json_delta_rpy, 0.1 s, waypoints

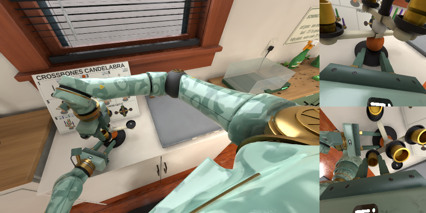R 464 -9 148, 0 1 -100, 79 -61 0, 28. L 499 0 27, 57 -76 -30, -80 -60 0, 41. Base. Head -37 48. Camera 152 -47 553, 54 -40 -74, -60 -80 0

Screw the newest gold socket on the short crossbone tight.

{"right": {"position": {"x": 3.4, "y": 0.3, "z": 0.0}, "rotation": {"roll": 0.3, "pitch": 0.3, "yaw": -0.6}, "grip": 0.00}, "left": {"position": {"x": 0.2, "y": 0.2, "z": -9.6}, "rotation": {"roll": 1.0, "pitch": 1.2, "yaw": -0.3}}, "base": {"forward": 0.8, "left": 0.1, "turn_left": 0.0}, "head": {"pan": 0.1, "tilt": 0.0}}
